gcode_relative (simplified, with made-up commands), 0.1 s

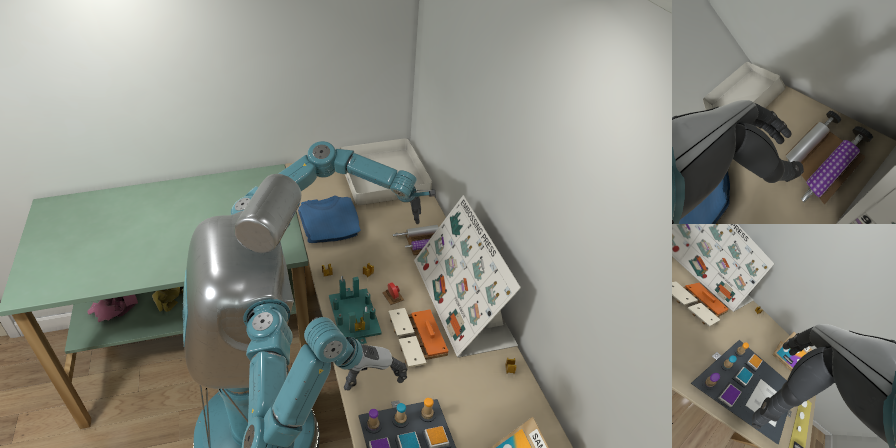R 320 -469 317, 0 0 -100, 100 0 0, 96, tips 15 -12 123, 24 105 124, 6 106 125. L 680 270 125, 18 -17 -97, -28 -95 12, 41, tips 15 -19 124, 24 -75 125, 6 -75 125. Base. Camera 107 -1194 1423, 14 75 -65, 98 -22 -3

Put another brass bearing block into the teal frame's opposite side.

T2 G91 G1 X6.3 Y7.7 Z-0.8 A-0.6 B-0.2 C3.5 S41.1
